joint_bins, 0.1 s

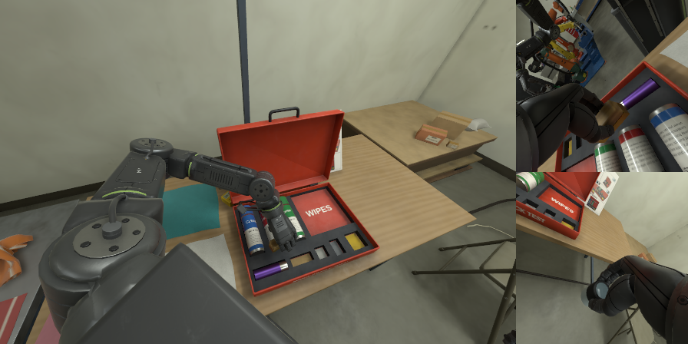R joints -24 53 29 123 -111 71 167, 389 -380 161, 0 0 -100, 91 42 0, 28, tips 13 18 104, 18 59 106, 3 59 105, -11 53 102, -23 55 92. L joints 63 60 -89 125 94 -53 -67, 336 118 111, 16 -6 -99, 49 87 2, 21, tips 12 -21 104, 17 -55 105, 3 -55 106, -10 -53 102, -23 -51 92. Torso joints 773. Base. Head 35 46. Camera 118 46 644, 57 40 -72, 58 -82 0

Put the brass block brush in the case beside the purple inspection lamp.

128 128 128 128 128 128 128 43 128 128 128 128 128 128 128 128 128 128 128 128 128 128 128 127 116 127 119 127 126 122 20 128 128 128 128 128 128 128 128 128 128 128 128 128 128 128 128 128 128 128 128 128
